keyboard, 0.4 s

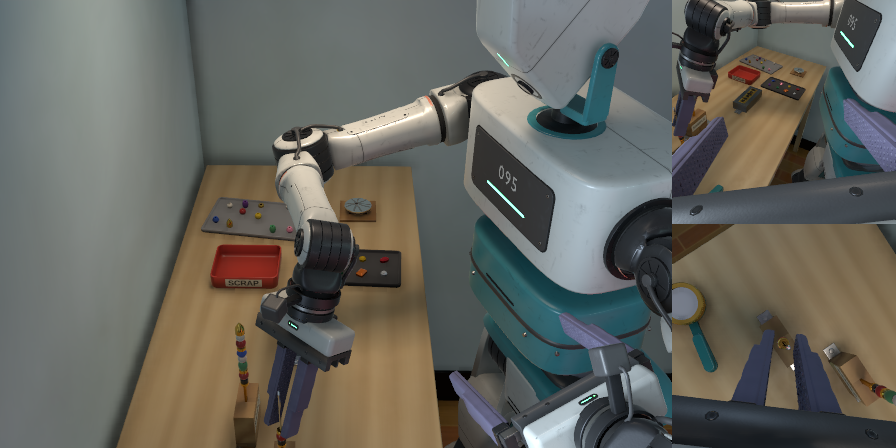R -77 815 750, -23 94 -24, -73 0 69, 22. L 193 600 644, -27 32 91, 89 -29 36, 128. Base. Camera 1780, 0 55 83, 100 1 0

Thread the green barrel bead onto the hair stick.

R> d22 r18 w62 e1
